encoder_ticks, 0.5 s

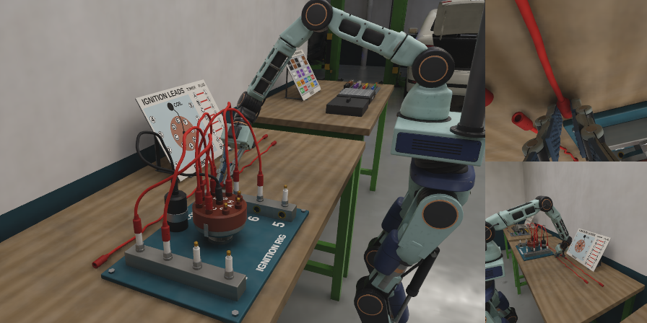R joints -3 62 5 86 61 45 45, 574 257 844, 1 69 -73, -100 0 -1, 14. Torso joints 417. Base. Camera 53 1239 1328, 39 -85 -36, -91 -42 0
2012,2757,2107,3032,2745,2561,2561,14,417,0,0,2048

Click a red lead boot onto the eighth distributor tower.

1999,2651,2095,3095,2703,2601,2601,0,417,0,0,2048
